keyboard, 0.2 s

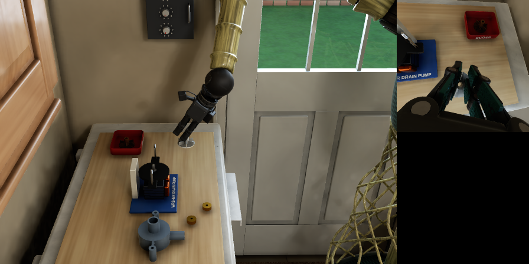R -48 744 1258, -49 85 18, 36 1 93, 16. Base. Camera 1738, 0 51 86, 100 0 0

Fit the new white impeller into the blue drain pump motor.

> a20 r27 s33 q3 x7
